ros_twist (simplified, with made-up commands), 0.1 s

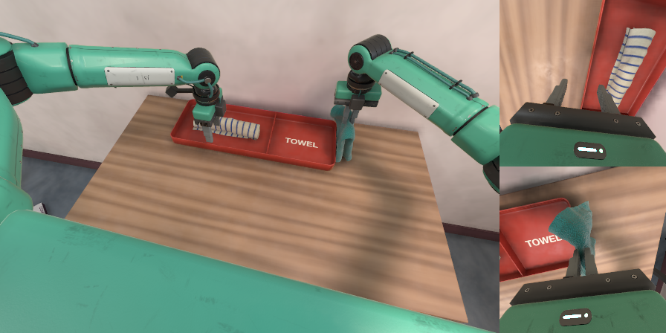R 715 -148 150, 1 -11 -99, 1 -99 11, 9. L 589 248 132, 0 0 -100, 100 1 0, 60. Base. Head 14 55. Camera 126 17 673, 55 14 -83, 24 -97 0

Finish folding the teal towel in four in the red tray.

right_twist: {linear: {x: -0.001, y: 0.143, z: -0.088}, angular: {x: -0.44, y: -0.01, z: 0.00}}
right_gripper: {position: 0.005}
left_twist: {linear: {x: 0.002, y: 0.006, z: -0.003}, angular: {x: 0.00, y: 0.00, z: 0.00}}
left_gripper: {position: 0.060}
cmd_vel: {linear: {x: 0.000, y: 0.000}, angular: {z: 0.00}}
head: {pan: 0.00, tilt: 0.00}
